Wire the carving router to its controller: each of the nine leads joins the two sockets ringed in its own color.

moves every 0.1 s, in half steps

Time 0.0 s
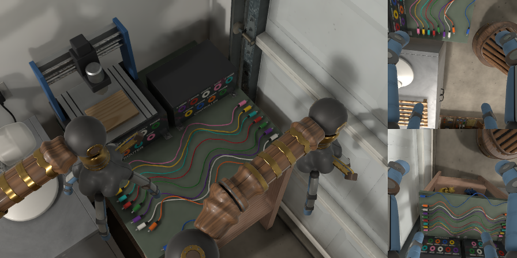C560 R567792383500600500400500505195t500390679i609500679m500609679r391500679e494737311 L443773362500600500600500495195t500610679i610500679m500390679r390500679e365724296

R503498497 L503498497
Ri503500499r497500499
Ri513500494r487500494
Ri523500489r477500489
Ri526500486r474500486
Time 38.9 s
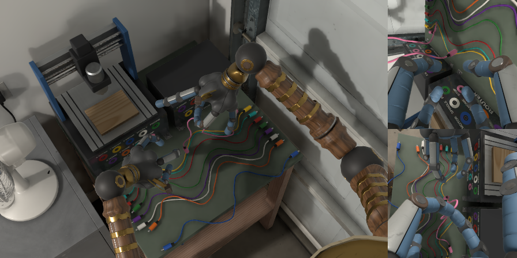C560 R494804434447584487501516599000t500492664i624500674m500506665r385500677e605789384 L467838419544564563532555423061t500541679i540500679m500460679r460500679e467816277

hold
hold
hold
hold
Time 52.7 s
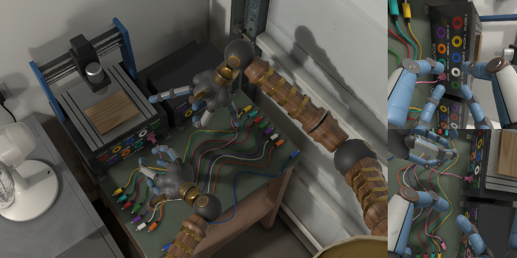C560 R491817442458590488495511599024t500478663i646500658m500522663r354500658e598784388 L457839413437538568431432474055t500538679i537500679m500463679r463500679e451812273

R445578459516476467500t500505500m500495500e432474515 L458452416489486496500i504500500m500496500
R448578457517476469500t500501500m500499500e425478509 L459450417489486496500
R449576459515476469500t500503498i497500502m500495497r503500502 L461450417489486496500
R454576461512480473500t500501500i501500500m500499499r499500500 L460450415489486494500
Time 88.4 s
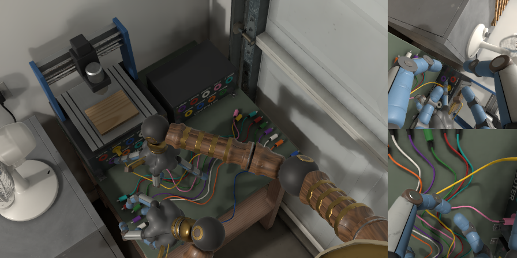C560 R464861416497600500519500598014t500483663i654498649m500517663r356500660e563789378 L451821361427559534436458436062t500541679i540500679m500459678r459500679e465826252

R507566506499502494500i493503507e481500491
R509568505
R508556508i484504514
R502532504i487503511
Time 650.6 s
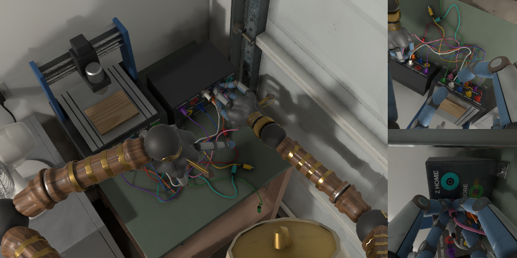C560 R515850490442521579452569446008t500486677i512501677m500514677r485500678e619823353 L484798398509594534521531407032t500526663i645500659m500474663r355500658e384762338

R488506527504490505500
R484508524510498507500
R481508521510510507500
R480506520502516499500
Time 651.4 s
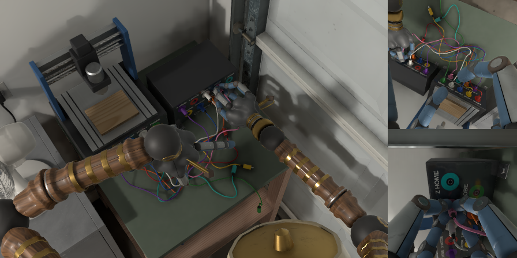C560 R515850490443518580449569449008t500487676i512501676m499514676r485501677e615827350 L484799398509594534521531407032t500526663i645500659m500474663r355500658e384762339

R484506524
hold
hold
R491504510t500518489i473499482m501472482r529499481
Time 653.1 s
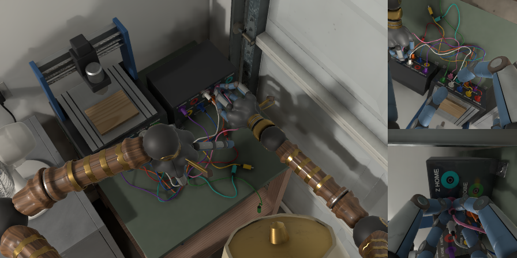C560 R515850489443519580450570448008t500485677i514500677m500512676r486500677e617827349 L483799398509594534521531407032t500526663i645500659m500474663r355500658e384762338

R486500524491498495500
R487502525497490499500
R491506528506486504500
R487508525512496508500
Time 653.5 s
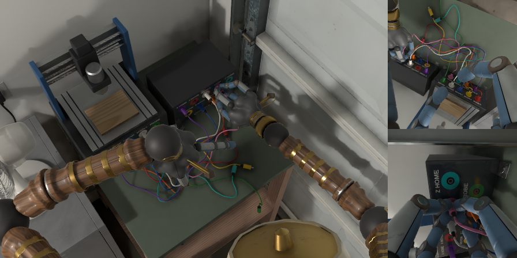C560 R515850490438519576453569445008t500486676i513502676m500513676r486502676e621820355 L484798398509594534521531407032t500526663i645500659m500474663r355500658e384762339

R484510522513510510500
R480508520503518503500
R478504519493520494500
R478502520490510493500
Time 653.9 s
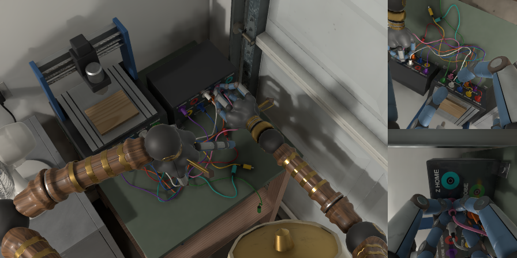C560 R515850490446516582447570452008t500485676i513501676m500512675r487501676e611832346 L484799398509594534521531407032t500526663i645500659m500474663r355500658e384762339

R483502525494494496500
R487504525499490498500
hold
hold
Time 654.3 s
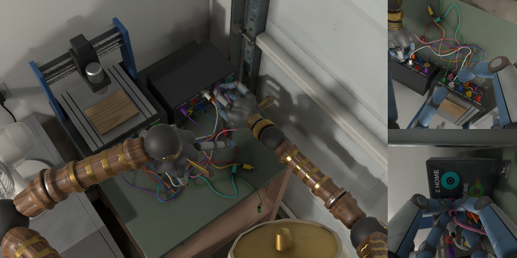C560 R515850490443518580450569449008t500486676i513501676m500513675r487501675e615828349 L483799398509594534521531407032t500526663i645500659m500474663r355500658e384762338

hold
R484504522
R493502510
R502502499
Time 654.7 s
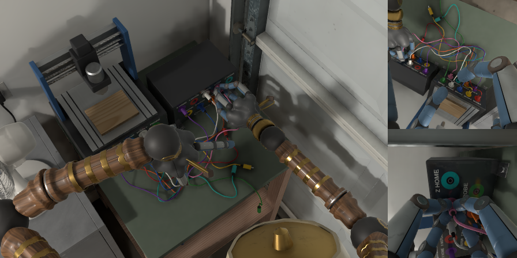C560 R515850490443518580450569449008t500485676i514501676m500513675r487501676e615828349 L483799398509594534521531407032t500526663i645500659m500474663r355500658e384762338

R501500497
hold
hold
hold
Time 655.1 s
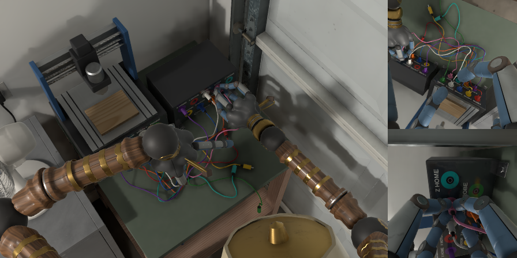C560 R515850489443518580450570449008t500485677i514501677m500512676r486501676e616828348 L482799399509594534521531407032t500526663i645500659m500474663r355500658e383762338

R492502508
R490502513t500518489i473499482m500475483r526499482
R492502512t500513493i480499488m500482489r519499488
Rt500503499i495499497m500496498r505499498
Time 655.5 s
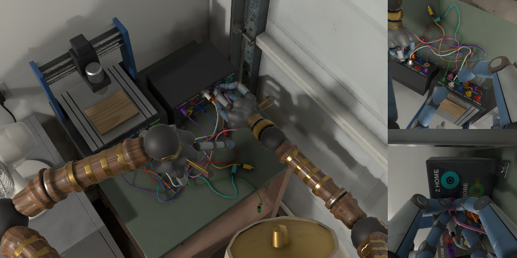C560 R515850489443518580450570449008t500485677i514501677m500513676r486501676e616828349 L483799398509594534521531407032t500526663i645500659m500474663r355500658e384762338

R498502505t500495502i505499502m500507503r494499502
R503500501t500495502i507499502m500508503r493499503
Rt500495502i507499502m500508503r493499503
R502498495t500496502i504500502m500504502 L504502498t500497500m500503500
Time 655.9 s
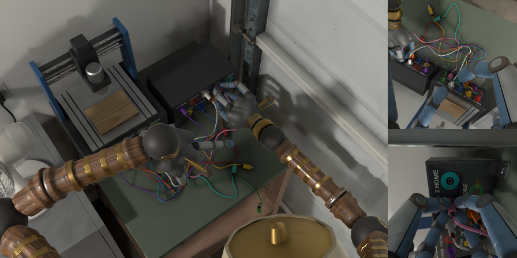C560 R515850490443518580450570449018t500482678i520500678m500520678r482500678e616828349 L483799399509594534521531407032t500526663i645500659m500474663r355500658e383762338

R514490478498500501500t500495502i501500500m500501500 L520528515495506502500t500495500m500505500
R528480459496500502500t500496502r497500501 L535558535489510505500t500495500m500505500
R536472453493502505500t500499500r500501500 L545570542485512506500t500495500m500505500
R538462453491506508500t500502499r501500499 L545570542487514506500t500499500m500501500e551518545
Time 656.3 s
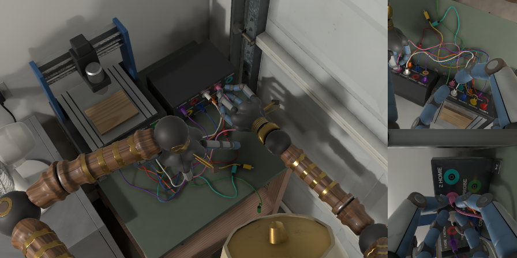C560 R520847483444520580448567447024t500477680i521500679m500520679r478500679e623830343 L489810405508596526514524404021t500520663i645500659m500480663r355500658e391766345

R542456451485510511500 L545570542487514506500t500498498i500500499m500504497r501500501e552516545
R544456450479512516500t500498499i503500500m500503500r498500499 L543570542488514507500t500498500i501500499m500502500r500500499e558516547
R552460453473516523500t500492500i509500500m500509500r491500500 L541572543490514507500t500498499i501500499m500503498r501500500e561522543
R560468454468520527500t500486500i514500500m500514500r486500500 L541572543489512505500t500496498i499500500m500506497r504500503e562520541
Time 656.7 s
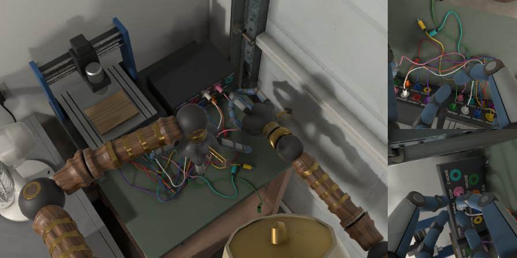C560 R530838473449525582436552444028t500476678i524500678m500523678r476500678e627837331 L498826414506599515503515401015t500518662i643500661m500482662r356500659e403769355

R566476456465522529500t500484501i517500501m500517501r483500501 L540570541489512505500t500499501i503500497m500501501r498500499
R568480455463524530500t500488500 L539568540489512505500t500499500i504500497m500501500r499500500
R570482456461524530500t500494500 L538568538491510504500t500502501i506500494m500497502r498500498
R570484456459524531500i503500500m500503500 L538566536493510505500t500501501m500498502
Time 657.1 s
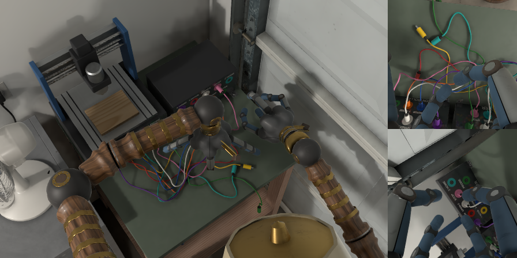C560 R545834463456537582418520447060t500460679i540500679m500539679r460500679e625843320 L507842423503600505494505400012t500516662i643500660m500485661r355500658e417774363

R570484456459524531500 L535566535493510505500r499500499e569518528
R567484458462522528500 L532560532495508502500i502500499m500500501r495500496e563514525
R543490473477514517500 L519536518498504501500r495500496
R513496490492506506500 Lr498500498
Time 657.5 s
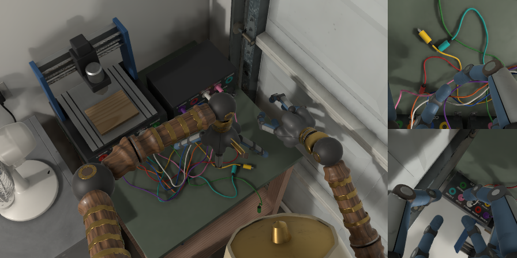C560 R558832455459549577410491459062t500459679i541500679m500540679r460500679e624845316 L513854430500600499488499401014t500517663i647500657m500483663r354500658e429777367

R498498496 L497498499
Lr499500499
L499498498500500500500
hold
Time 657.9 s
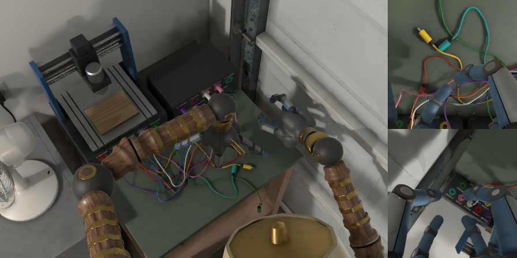C560 R558832455460549577409490459062t500459679i541500679m500541679r460500679e624845316 L513854430500600500488500401014t500517663i646500657m500483663r356500659e429777367

L499512498500498500500
L497536499500496500500
L496554500500494500500
L496556502502494499500
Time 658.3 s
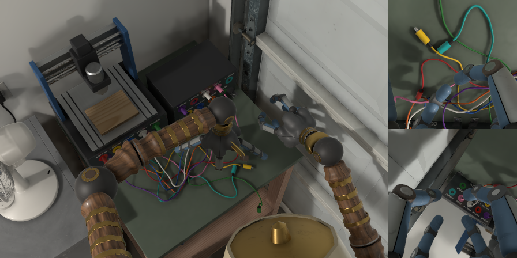C560 R558832455460549577409490459062t500459679i541500679m500541679r460500679e624845316 L513861430500600499490499400014t500517663i646500657m500483663r355500659e431781366

L496550502502496499500e511522495
L497544499500496500500
L497536499
L499530498
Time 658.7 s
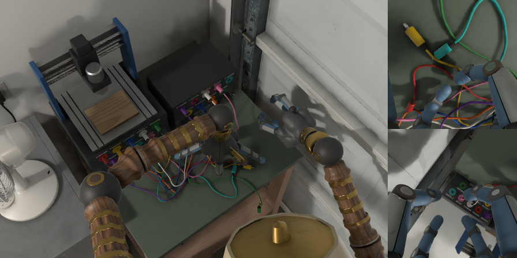C560 R558832455460549577409490459062t500459679i541500679m500541679r460500679e624845316 L513872431500600499493499400014t500517663i646500657m500483663r355500658e432786365

L499518498
L499508498r498500498
L499502498502500499500
Lt500497500m500503500r499500499
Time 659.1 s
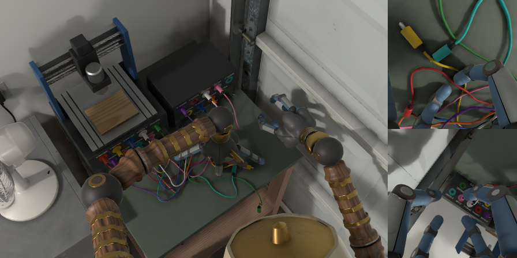C560 R558832455460549577409490459062t500459679i541500679m500541679r460500679e624845316 L512874431500600500494500400014t500517663i646500657m500484663r354500658e433787365

Lt500495500m500505500
Lt500495500m500505500
Lt500495500m500505500
Lt500495500m500505500
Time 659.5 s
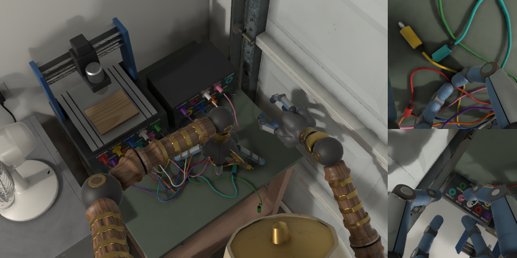C560 R558832455460549577409490459062t500459679i541500679m500541679r460500679e624845316 L512874431500600500494500400003t500511662i646500657m500489663r355500658e433787365

Lt500496500m500505500
Lt500501500m500506501
Lm500507501r499500499
Lt500496497i499500501m500505496r500501500
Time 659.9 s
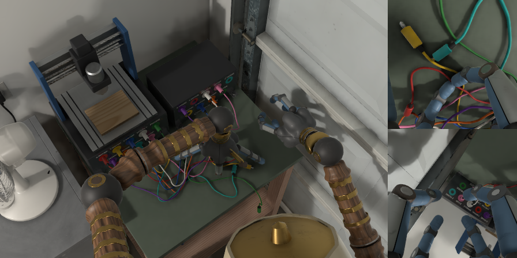C560 R558832455460549577409490459062t500459679i541500679m500541679r460500679e624845316 L512873431500600500494500400000t500512664i646500657m500494664r355500658e433787365

Lt500491495i495500504m500507492r503500503
Lt500489493i492500507m500510489r508500506
Li492500506r510500508
Li492500506m500511491
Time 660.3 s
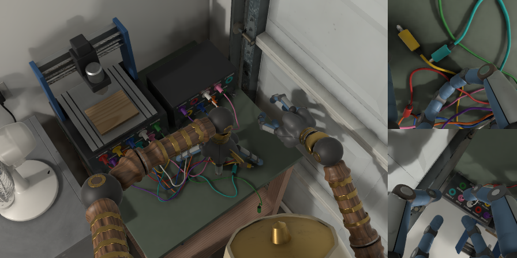C560 R558832455460549577409490459062t500459679i541500679m500541679r460500679e624845316 L512874431500600500494500400000t500508662i639500663m500493662r360500663e433787365

Li492500506r508500506
Li492500506
Lr508500506
L498488496i492500506
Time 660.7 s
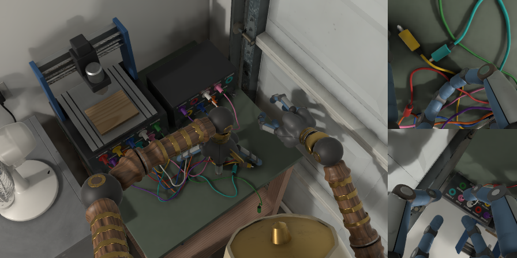C560 R558832455460549577409490459062t500459679i541500679m500541679r460500679e624845316 L513874431500600500494500400000t500508662i637500665m500493662r362500665e433787365

L498468496r508500506
L495446493502500499500i493500504r508500505e485474505
L490428491503500497500i498500501r504500503e470468500
L483418486507502490500i499500501r503500502e449474488
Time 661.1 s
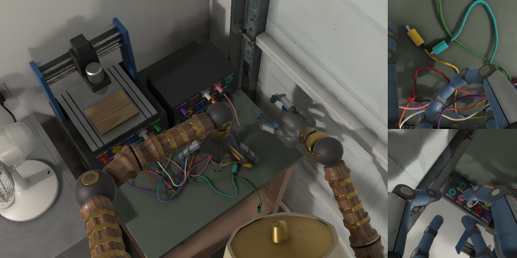C560 R558832455460549577409490459062t500459679i541500679m500541679r460500679e624845316 L512863430501600502494502400000t500508662i628500672m500493662r371500671e428782365

L475416478511504484500i495500503r503500502e429484472
L466418471516506478500i496500502r501500500e409496453
L459424468521506473500i499500501r497500498e399510435
L460434469521506473500i498500501e408518429
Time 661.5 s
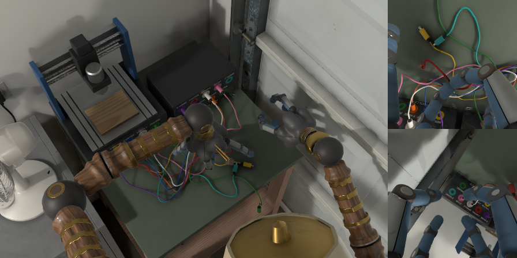C560 R558832455460549577409490459062t500459679i541500679m500541679r460500679e624845316 L505845425517598514491515402000t500508662i625500673m500493662r376500674e408780355

L469444474517508475500i499500501e427522434
L479456481513506481500i503500498e449518448
L489466490509504485500
R493498490487504506500 L496472495506502489500
